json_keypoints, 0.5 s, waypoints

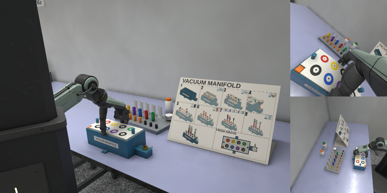R 260 -343 95, -1 -3 -100, 48 -88 2, 107, tips 19 -7 148, 31 119 150, 8 119 150, -13 51 67. Base. Camera -722 -107 545, 88 -35 -31, -39 -92 -6
{"arm": {"points": [261.5, -339.7, 215.2, 229.9, -287.9, 93.8, 291.0, -398.8, 96.7], "thumb": [19.3, -6.7, 148.2], "index": [30.6, 118.9, 150.0], "middle": [7.8, 119.3, 150.1], "ring": [-13.5, 51.3, 67.2]}, "base": [0.0, 0.0, 0.000]}

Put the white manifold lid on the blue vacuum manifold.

{"arm": {"points": [261.3, -339.3, 214.6, 227.9, -284.3, 92.9, 293.1, -402.6, 96.5], "thumb": [19.6, -13.5, 147.7], "index": [30.5, 124.6, 149.8], "middle": [7.9, 125.1, 150.2], "ring": [-13.5, 50.3, 69.7]}, "base": [-0.1, 0.0, 0.000]}
